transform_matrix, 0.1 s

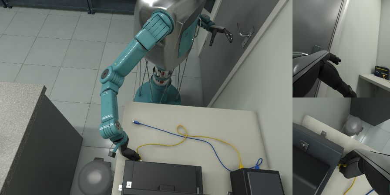R 271 -675 57, 90 18 -40, -37 -16 -91, 5, tips 14 58 116, 20 77 127, 4 79 125. L 277 193 79, 52 -80 -30, -80 -32 -51, 96, tips 15 12 123, 21 -106 124, 4 -106 125. Base. Camera 378 -822 936, -26 42 -87, 82 57 3
right matrix: 0.231 -0.372 0.899 0.271 -0.970 -0.165 0.181 -0.675 0.081 -0.913 -0.399 0.057; gripper: 0.005; thumb: 0.014 0.058 0.116; index: 0.020 0.077 0.127; middle: 0.004 0.079 0.125
left matrix: -0.316 -0.796 0.515 0.277 -0.503 -0.320 -0.803 0.193 0.804 -0.513 -0.300 0.079; gripper: 0.096; thumb: 0.015 0.012 0.123; index: 0.021 -0.106 0.124; middle: 0.004 -0.106 0.125
base: 0.000 0.000 0.000

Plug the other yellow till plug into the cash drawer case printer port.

right matrix: 0.170 -0.371 0.913 0.280 -0.980 -0.156 0.119 -0.678 0.099 -0.915 -0.391 0.059; gripper: 0.000; thumb: 0.021 0.067 0.110; index: 0.020 0.063 0.125; middle: 0.004 0.071 0.124
left matrix: -0.315 -0.797 0.515 0.278 -0.504 -0.319 -0.803 0.192 0.804 -0.512 -0.301 0.078
